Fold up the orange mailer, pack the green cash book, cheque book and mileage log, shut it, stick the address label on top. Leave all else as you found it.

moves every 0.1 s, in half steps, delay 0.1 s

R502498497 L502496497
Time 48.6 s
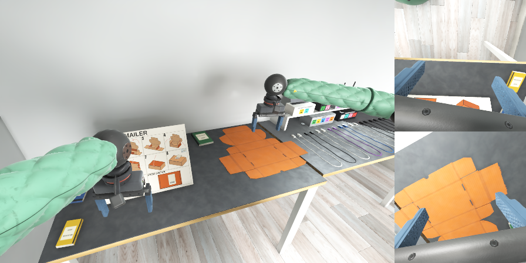C531 R581611437500600500401500489110e702571403 L452615332500600500401500489110e438531209

R504494498 L501494498
R503490499e492496504 L501490498e491496513
R503482499e492488504 L501482498e491488513
R502476497e492482504 L502476497e491480513
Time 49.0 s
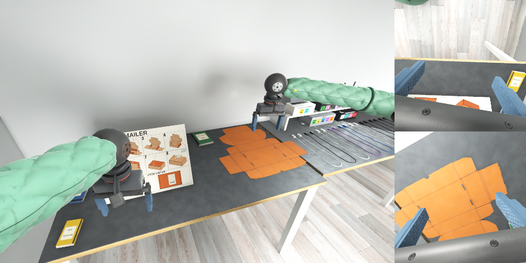C531 R581609437500600500401500489110e702571403 L451614332500600500401500489110e438530209

R502468497e492476504 L504468498e491474513
R501462498e492468504 L504462498e491466513
R501456498e492462504 L501454498e491460513
R504450498e492460504 L501450498e491458513
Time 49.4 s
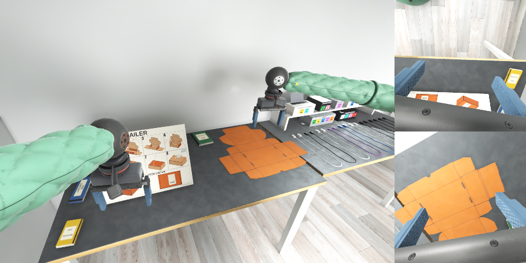C531 R581603437500600500401500489110e702564403 L452608332500600500401500489110e438524209

R504442498e492456502 L501444498e492456512
R504444498e491456503 L502444497e492458512
R501448498e491458503 L502448497e492458512
R501454498e491460503 L503452499e491458513
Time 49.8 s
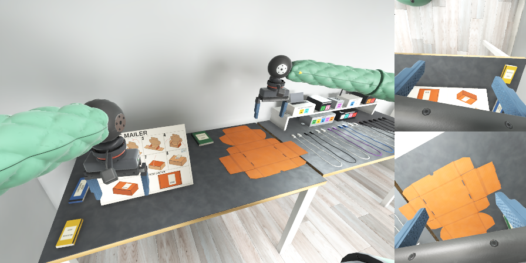C531 R582591437500600500401500489110e702555403 L451596332500600500401500489110e438514209

R501458498e492462504 L503456499e490462515
R504456498e492464504 L504456498e491462513
R504456498e492464504 L502456497e491460513
R502456497e492462504 L502456497e491460513
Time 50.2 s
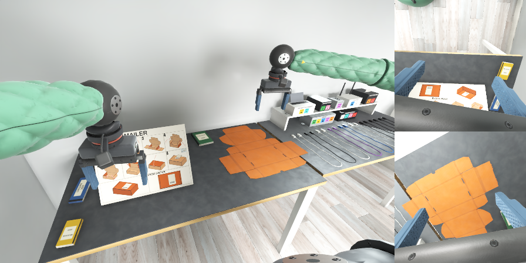C531 R581582437500600500401500489110e702545403 L452587332500600500401500489110e438505209

R502454497e491460503 L502452497e491460513
R502456497e491462503 L502454497e490462515
R503454499e491462503 L501454498e490460515
R503454499e491462503 L503456499e490460515
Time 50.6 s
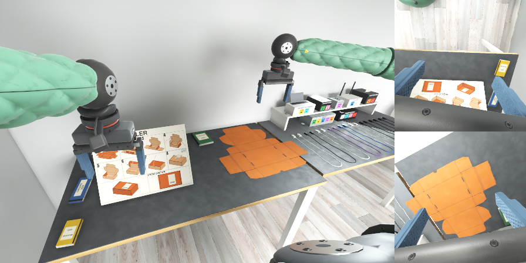C531 R581573437500600500401500489110e702536403 L451578332500600500401500489110e438496209

R502456497e491464503 L503456499e490462515
R502458497e492464504 L504458498e490464515
R504456498e492462504 L502456497e490462515
R504458498e492462504 L502456497e490460515
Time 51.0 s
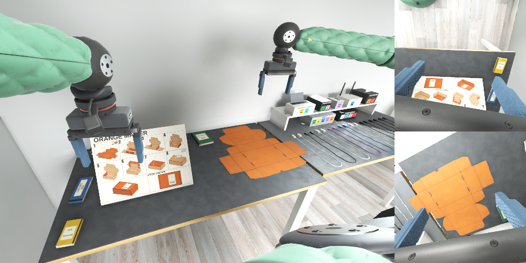C531 R581564437500600500401500489110e702527403 L452569332500600500401500489110e438487209

R502456497e491462503 L502454497e490460515
R501454498e489462505 L502454497e490460515
R501452498e489460505 L502452497e490458515
R504452498e491458503 L503452499e491458516
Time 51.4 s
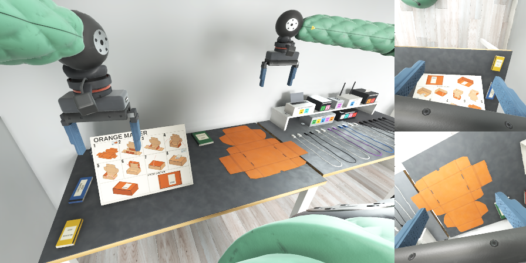C531 R581555437500600500401500489110e702518403 L451560332500600500401500489110e438478209

R504456498e491464503 L503456499e491462516
R504458498e491466503 L502456497e490466515
R502460497e489466505 L502458497e488464514
R502458497e489464505 L504458498e489462516
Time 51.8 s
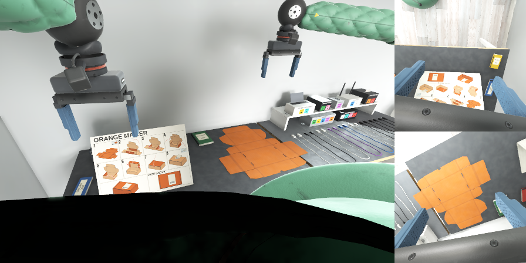C531 R581547437500600500401500489110e702509403 L451551332500600500401500489110e438469209

R502456497e489464505 L504458498e489462516
R504454498e491462503 L502454497e490462515
R504456498e491462503 L502454497e490462515
R504458498e489464505 L502456497e489462516
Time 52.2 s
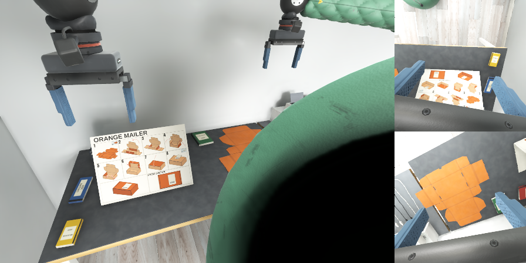C531 R581538437500600500401500489110e702500403 L451543332500600500401500489110e438460209

R502454497e489462505 L504454498e489460516
R501454498e489462505 L504454498e489460516
R501454498e489462505 L502454497e489460516
R504456498e491462503 L502456497e489460516
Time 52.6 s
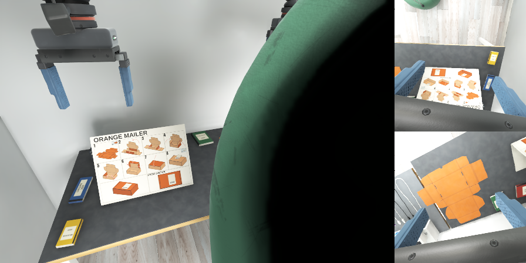C531 R581530437500600500401500489110e702492403 L452535332500600500401500489110e438451209

R504460498e492462504 L502460497e487460518
R504468498e492468504 L504466498e486464520
R502474497e489478505 L504474498e487474518
R502482497e489490505 L502482497e489486516
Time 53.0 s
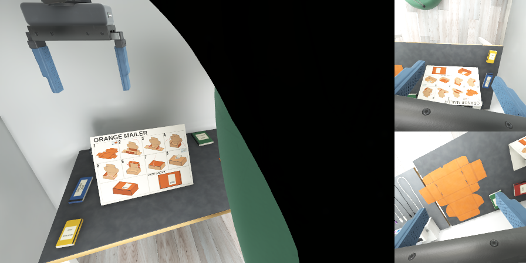C531 R581522437500600500401500489110e702483403 L451527332500600500401500489110e438442209

Re491494503 L501488498
hold
R504496498
hold
